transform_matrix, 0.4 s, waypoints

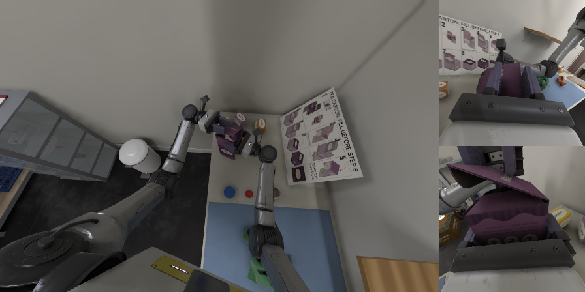R 525 67 170, 18 98 -6, 98 -18 -7, 85. L 525 105 252, -17 -97 18, -97 19 13, 36. Head 20 66. Camera 216 20 780, 38 14 -92, 34 -94 0
right matrix: 0.082 0.981 0.178 0.525 0.043 -0.182 0.982 0.067 0.996 -0.073 -0.057 0.170; gripper: 0.085
left matrix: 0.162 -0.973 -0.165 0.525 0.158 0.191 -0.969 0.105 0.974 0.131 0.185 0.252; gripper: 0.036
head: 0.343 1.157

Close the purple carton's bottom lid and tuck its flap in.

right matrix: 0.077 0.981 0.175 0.524 0.041 -0.179 0.983 0.067 0.996 -0.069 -0.054 0.170; gripper: 0.083
left matrix: -0.058 -0.985 -0.165 0.516 0.194 0.151 -0.969 0.104 0.979 -0.088 0.182 0.237
